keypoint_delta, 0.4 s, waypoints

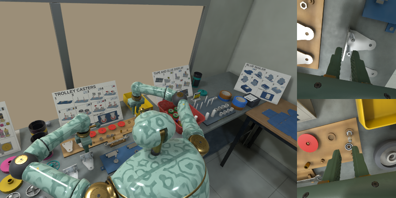R -11 823 984, 0 100 0, 84 0 54, 22. L -267 835 645, 0 100 -1, 53 -1 -84, 18. Base. Camera 926, 6 58 81, 99 -10 0

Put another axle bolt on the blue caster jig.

R503500516500501501500501501 L500500500 B500500500
